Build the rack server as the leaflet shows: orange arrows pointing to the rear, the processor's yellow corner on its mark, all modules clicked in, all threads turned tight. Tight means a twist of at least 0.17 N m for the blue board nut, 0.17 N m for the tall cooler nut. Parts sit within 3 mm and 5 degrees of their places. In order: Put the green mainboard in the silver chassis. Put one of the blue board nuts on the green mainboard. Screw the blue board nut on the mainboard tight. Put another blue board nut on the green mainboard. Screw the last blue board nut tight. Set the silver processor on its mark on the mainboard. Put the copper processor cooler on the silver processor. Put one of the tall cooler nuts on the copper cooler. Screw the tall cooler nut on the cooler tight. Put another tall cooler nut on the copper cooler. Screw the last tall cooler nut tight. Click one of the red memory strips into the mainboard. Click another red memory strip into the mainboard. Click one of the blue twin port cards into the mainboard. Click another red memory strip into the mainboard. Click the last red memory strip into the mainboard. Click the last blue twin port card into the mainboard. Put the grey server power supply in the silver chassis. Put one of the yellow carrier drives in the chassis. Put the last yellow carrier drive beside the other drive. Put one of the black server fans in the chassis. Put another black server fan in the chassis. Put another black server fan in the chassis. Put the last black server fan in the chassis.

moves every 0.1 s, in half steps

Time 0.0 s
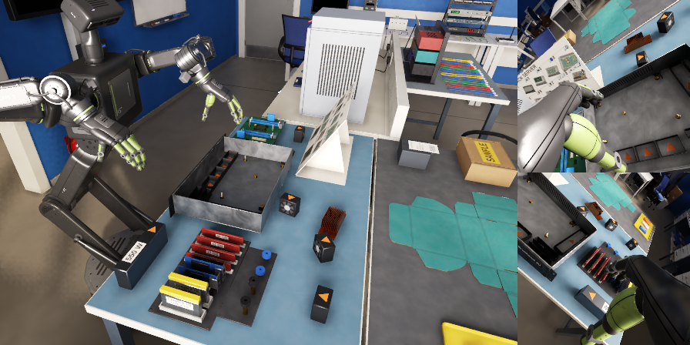C534 R413624443500600500599500489096t515488623i521606624m504606625r487607622l472604602e315587433 L473626514500600499401500512096t515512623i521394624m504394625r487393622l472396602e447589594

R499498502 L499498502
E508506
E526518
E541529
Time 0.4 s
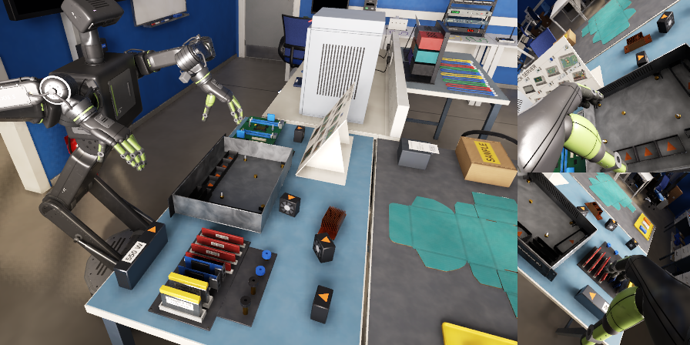C534 R413624443500600500599500489096t515488623i521606624m504606625r487607622l472604602e315587433 L473626514500600499401500512096t515512623i521394624m504394625r487393622l472396602e447589594

E541529
hold
hold
hold
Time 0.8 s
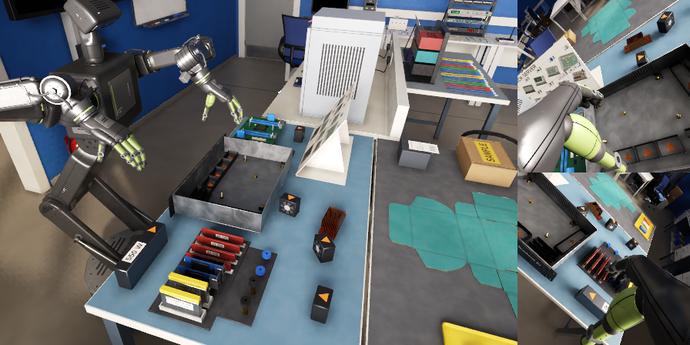C534 R413624443500600500599500489096t515488623i521606624m504606625r487607622l472604602e315587433 L473626514500600499401500512096t515512623i521394624m504394625r487393622l472396602e447589594

hold
hold
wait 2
B503501498
B512505490
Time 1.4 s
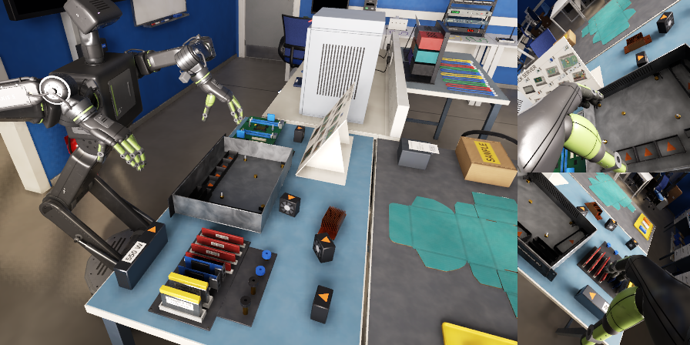C534 R413624442500600500599500489096t515488623i521606624m504606625r487607622l472604602e315587433 L473626513500600499401501512096t515512623i521394624m504394625r487393622l472396602e448589594

B526510480
B539515470
B548517464
B551518461
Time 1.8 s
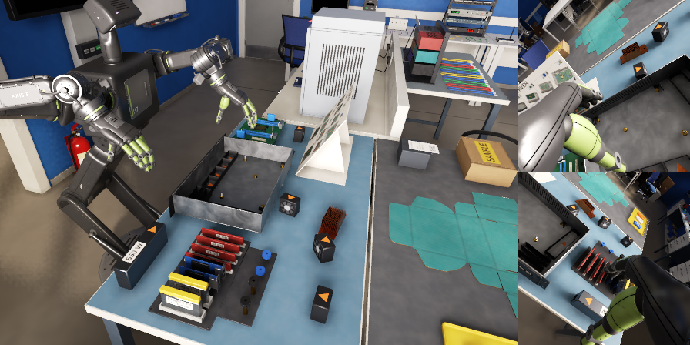C534 R421624442500600500598500480096t515488623i521606624m504606625r487607622l472604602e322586440 L488626507500600499402500521096t515512623i521394624m504394625r487393622l472396602e467589590

B548518463
B540515469
B529511478
B515505488
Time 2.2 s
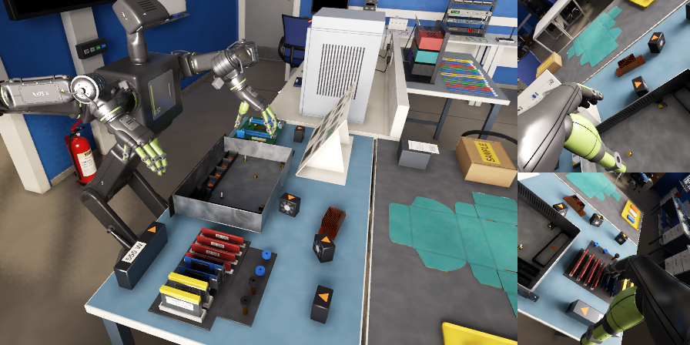C534 R429625440499600500596501471096t515488623i521606624m504606625r487607622l472604602e329587449 L501627499500600499404500530096t515512623i521394624m504394625r487393622l472396602e489589583

hold
hold
hold
hold
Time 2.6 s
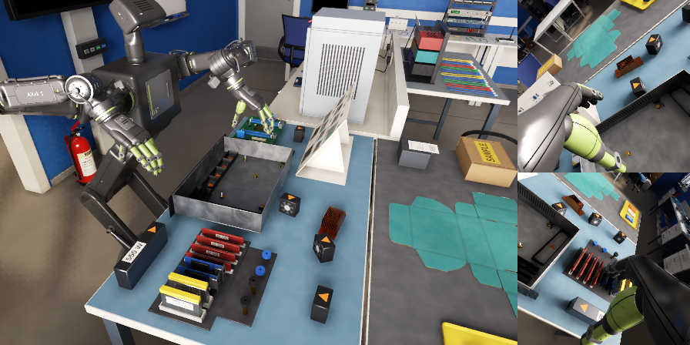C534 R427624440500600500596500471096t515488623i521606624m504606625r487607622l472604602e329587449 L499626499501600499405501530096t515512623i521394624m504394625r487393622l472396602e490589582

hold
hold
hold
hold
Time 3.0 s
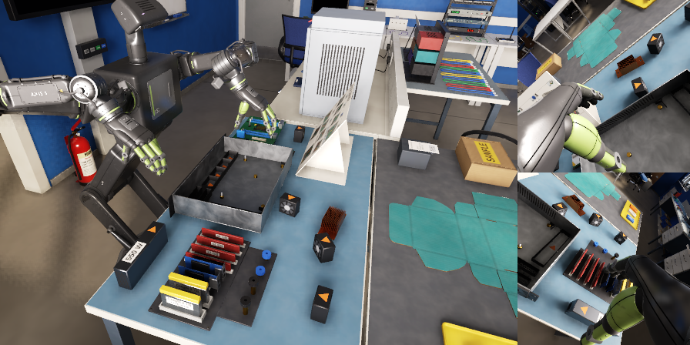C534 R429624440499600500596501471096t515488623i521606624m504606625r487607622l472604602e330587449 L500626499500600499404500530096t515512623i521394624m504394625r487393622l472396602e490589583

hold
hold
hold
Li501500500r500511501l500502501
Li502500500m501500500r500542494l502524507
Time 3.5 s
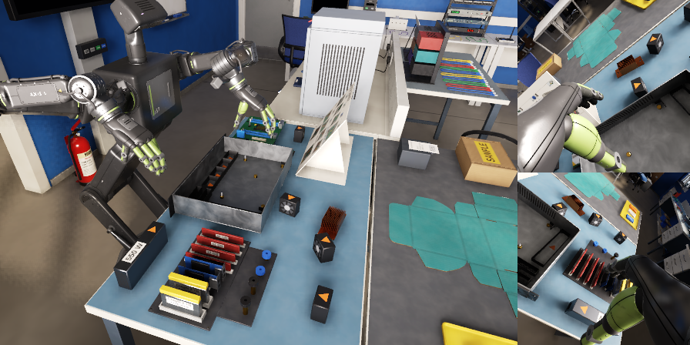C534 R428624440500600500596500471096t515488623i521606624m504606625r487607622l472604602e330587449 L500626499500600499405500530096t515512623i521394624m504394625r487395622l472396602e490589583

Lm502500500r502564467l506554496
Li502500500r503553448l507562468
Lr502525453l504539454
Ll501512464
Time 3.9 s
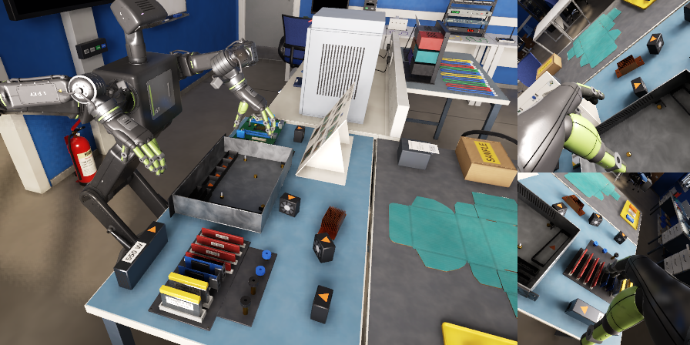C534 R428624440500600500596500471096t515488623i521606624m504606625r487607622l472604602e330587449 L500626499500600499405500530096t515512623i524395624m506394625r490461575l478462578e490589583

Ll500500483
Lr500499497
Lr500500498
Ri501500500r500489501l500498501 Ll501500498
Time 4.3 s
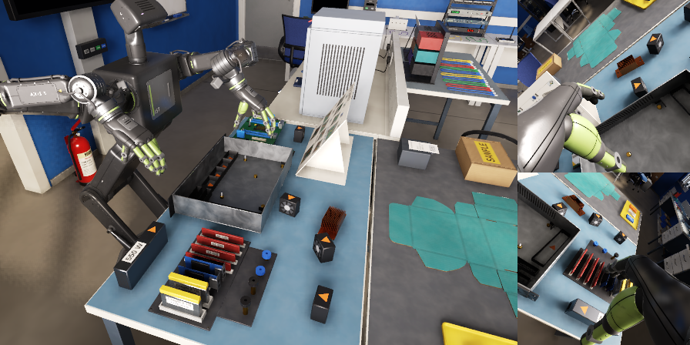C534 R428624440500600500596500471096t515488623i521606624m504606625r487607622l472604602e330587449 L500626499500600499405500530096t515512623i524395624m506394625r490460567l478462561e490589583

Ri502500500m501500500r500458494l502476507
Rm502500500r502436467l506446496
Ri502500500m502500500r503448447l507438468
Rr502476454l504461454
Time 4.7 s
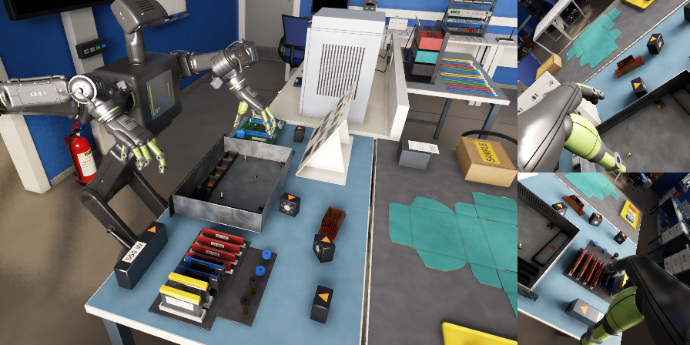C534 R428624440500600500596500471096t515488623i523605624m506606625r489543592l477551599e330587449 L500626499500600499405500530096t515512623i524395624m506394625r490460566l479461560e490589583

Rr501496475l502487462
Rr500500493l500501483
Rt500501500i500499500m500499500r500500496l501500495 Lt500499500i500501500m500501500
R501500510500498500500t500512501i500485501m500488500l501500498 L501500510500502500500t500488501i500515501m500512500
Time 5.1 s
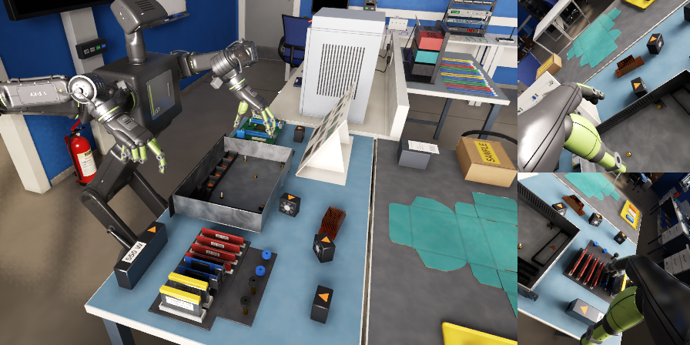C534 R428624440500600500596500471096t515488623i524605624m506606625r490540567l478539561e330587449 L500626499500600499405500530096t515512623i524395624m506394625r490460566l479461560e490589583

R507504521500494500500r500500499 L501504523500506500500
R517508541500488500500t500514501i500487500m500488500l500500499 L505510542501512502500t500486501i500513500m500512500
R527514561500482500500t500512500i500489500m500488500 L510516564501520502500t500488500i500511500m500512500
R544520572500476500500t500513500i500488500m500488500 L513522582501526502500t500487500i500512500m500512500
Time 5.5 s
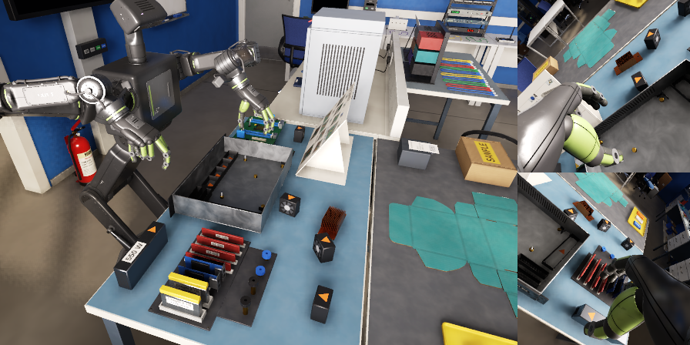C534 R431627448500600500598500479071t515504624i524588625m506591625r490540566l479539560e333587446 L501629507500600500408500538071t515496624i524412625m506409625r490460566l479461560e493592593

R559522576499472498500t500513500i500488500m500488500 L514526592501530504500t500487500i500512500m500512500
R566524570499472498500t500512500i500488500m500488500 L513526590501530504500t500488500i500512500m500512500e507528609
R563522562500474500500t500510500i500495500m500488500 L512524584501526504500t500490500i500505500m500512500e498526601
R558520557500476500500t500508500i500495500m500495500 L509522577501524504500t500492500i500505500m500505500e492526588
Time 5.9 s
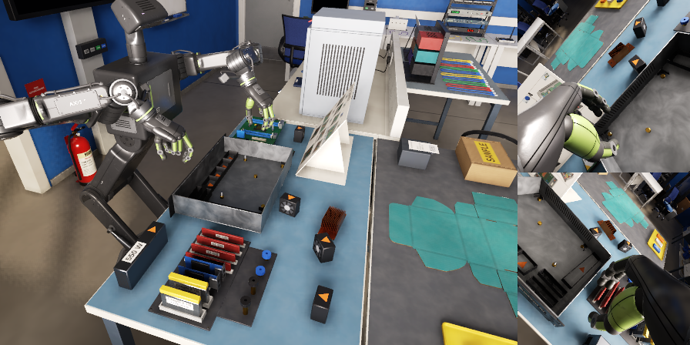C534 R445632463500600499600500500041t515518624i524573625m506576625r490540566l479539560e352595430 L504634527498600501418498557041t515482624i524427625m506424625r490460566l479461560e495598616

R546516548500482500500t500502500i500497500m500495500 L510518564501522504500t500498500i500503500m500505500e488522577
R537510545500486500500t500503500 L507514556503518501500t500497500
R531508545499486498500t500504499i500497499m500496499r500500499e604586491 L506514553503516501500t500496499i500503499m500504499
R533510553499486498500t500501500i500499500m500498500r500501500e595554502 L505514557501518502500t500499500i500501500m501501500
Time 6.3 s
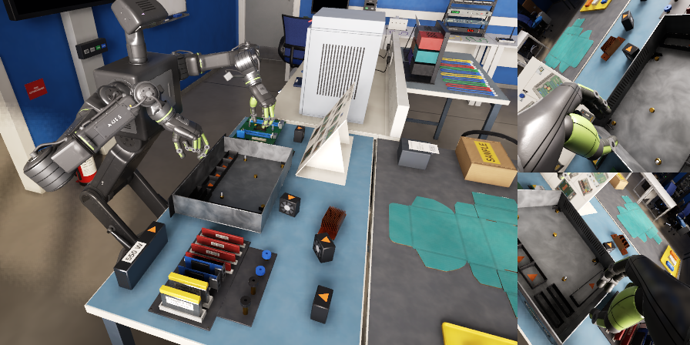C534 R454635472501600500599499512033t515523624i524570625m506571625r490540566l479539560e379620423 L506639539497600503427496569033t515477624i524430625m506429625r490460566l479461560e492602631

R541514571500482500500t500506499i500496499m500497499r500500499 L509518577501524502500t500499500
R548516588500478500500t500499500i500501500m501500500r500500501 L514524592503528501500
R547518596500476500500i500501500m500501500 L516528598503530503500
R535520600499476498500 L514528598503532503500
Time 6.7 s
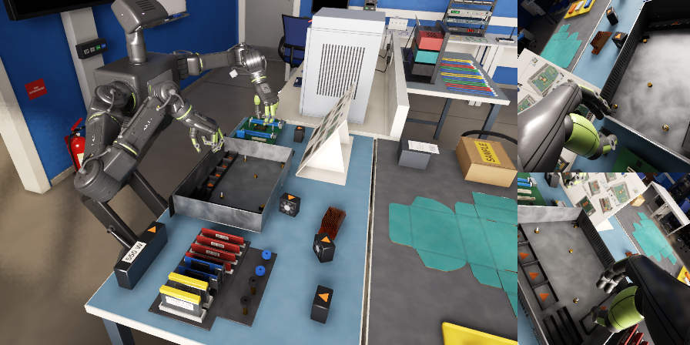C534 R464639489501600500596499527030t515525624i524569625m506570625r490540566l479539560e406631428 L509644557496600505442493581032t515476624i524430625m507429625r490460566l479461560e484608649

R521520602499476498500 L513528596503532501500
R511518601499476498500 L513528595503532501500
R502520602499476498500 L513528596503532501500
R494522602500476500500 L513526596503532501500
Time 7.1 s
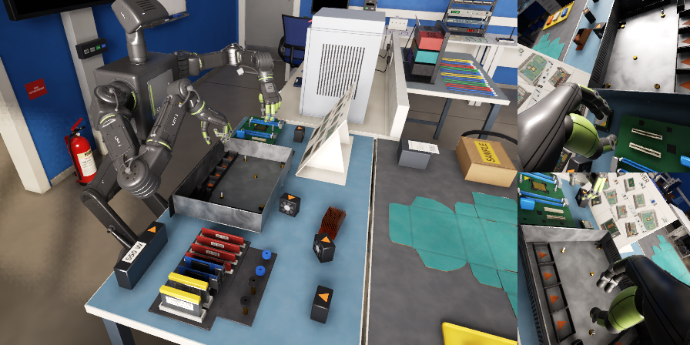C534 R468644511502600499590499544032t515523624i524570625m506570625r490540567l479539560e426636439 L513651579497600508463491593032t515476624i524430625m507429625r490460566l479461560e472612663

R487522600500474500500 L513526594504532501500
R487522598502472499500 L513528594504532501500
R497524597502472499500 L513528595504532501500
R509524598502472499500 L513526594504532499500
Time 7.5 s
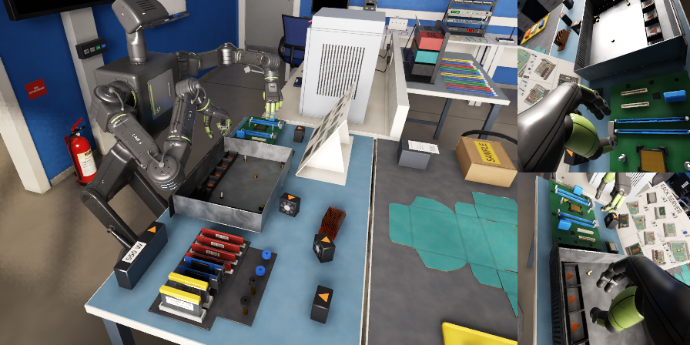C534 R466649534501600500579499562032t515523624i524570625m506570625r490540567l479539560e440640453 L516657600498599511486489598032t515476624i524430625m507429625r490460566l479461560e463613671

R522524596499472498500 L512526593504532499500e481496514
R527524594499472498500 L512528593506532498500e485494511
R532524595502472499500 L513526594506532498500
R532524595502470499500 L512526591504532499500
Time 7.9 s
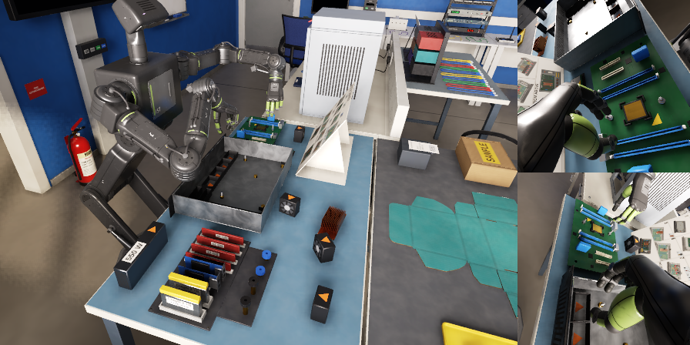C534 R472655555501600499564500577032t515523624i524570625m506570625r490540567l479539560e450642469 L520664622502599514510485598032t515476624i524430625m507429625r490460566l479461560e459613673

R532524595502470499500 L509524583504530499500
R534524594501472497500 L508520573504524499500
R533528592501472497500e522494571 L505512551504518499500
R532530589502472499500e525470561 L503506529502512499500
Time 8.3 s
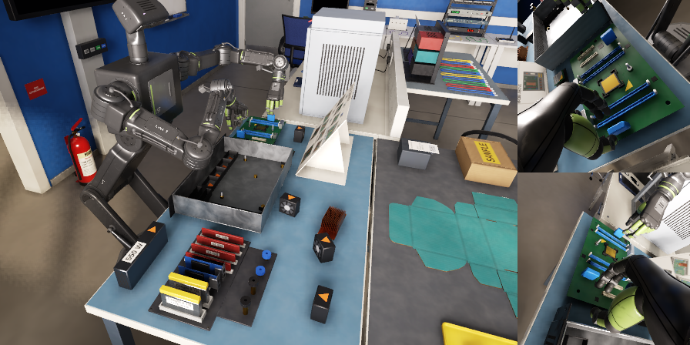C534 R480661577502600499545500589032t515523624i524570625m506570625r490540567l479539560e456642486 L522669638505599516527484595032t515476624i524430625m507429625r490460566l479461560e459614673

R531532578502476499500e526456550 L499502511
R526530563503480497500e522456543
R518522543504486499500e516462531
R512510526502492499500e510470520
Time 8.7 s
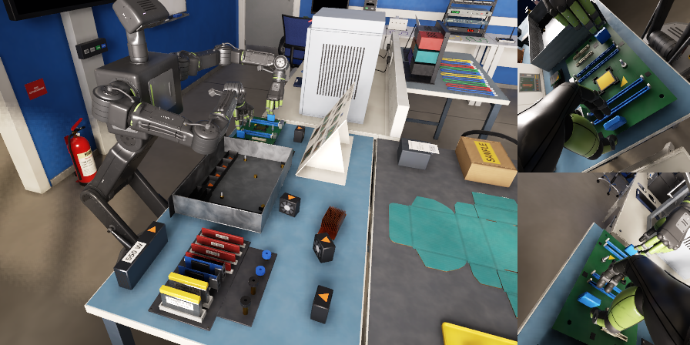C534 R485668592502600500530499595032t515523624i524570625m506570625r490540567l479539560e461633495 L522669639505599516529483594032t515476624i524430625m507429625r490460566l479461560e459614673

R507504508
hold
hold
hold
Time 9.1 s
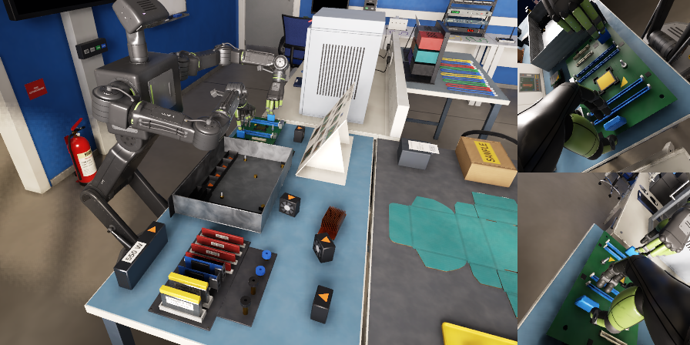C534 R486669593502600500529499596032t515523624i524570625m506570625r490540567l479539560e461631496 L522669639506599516529483594032t515476624i524430625m507429625r490460566l479461560e459614673

hold
hold
R495494497 L497496499
L495494497
hold
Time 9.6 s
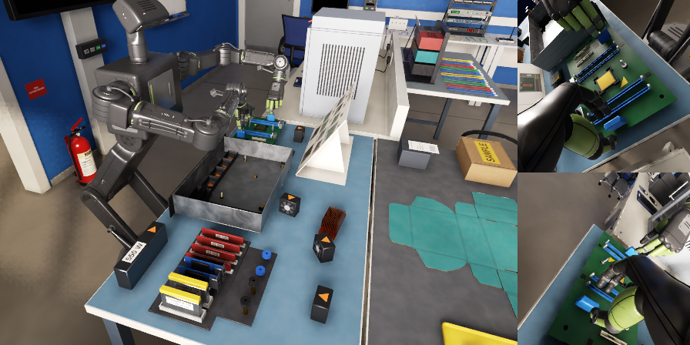C534 R486668593502600501529499596032t515523624i524570625m506570625r490540567l479539560e461631496 L522669639506599516529483594032t515476624i524430625m507429625r490460566l479461560e459614673

L497496499
hold
hold
R496502499 L497500499
R496506499e502492499 L497504499
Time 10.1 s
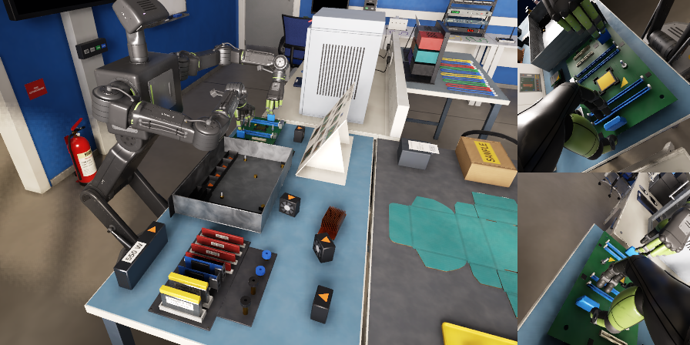C534 R486669593502600501529499596032t515523624i524570625m506570625r490540567l479539560e461631496 L522669639506599516529483594032t515476624i524430625m507429625r490460566l479461560e459614673

R495514497e503486497 L495512497
R496520495503500501500e501496496 L495520497
R496524495e497510499 L495524497502500499500
R496528495e496514501 L495526497
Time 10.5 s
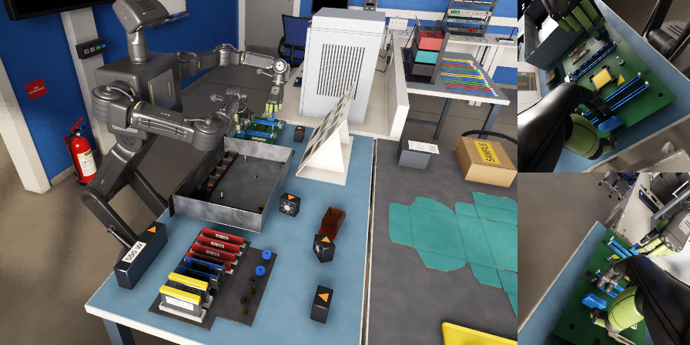C534 R485674592501600501529498596032t515523624i524570625m506570625r490540567l479539560e461631494 L522674639506598517529483594032t515476624i524430625m507429625r490460566l479461560e459615673

R495522497 L497520497
R495514497 L497512499
R497506499 L497504499
R497500499 L497500499
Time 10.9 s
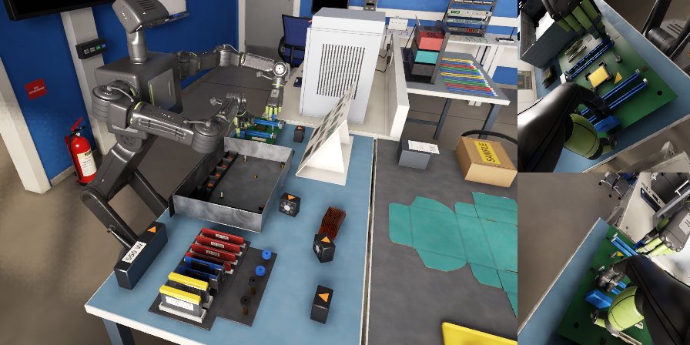C534 R485677592501600502529498596032t515523624i524570625m506570625r490540567l479539560e460632494 L522677639506598517529482594032t515476624i524430625m507429625r490460566l479461560e459615673

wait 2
Rt500501500i500499500m500498500 Lt500498500i500503500m500503500
Rt500504500i500496500m500496500 L497496499t500495500i500505500m500505500
Rm500496500 Li500505500m500505500
Ri500496500m500496500 Lt500496500i500505500m500505500
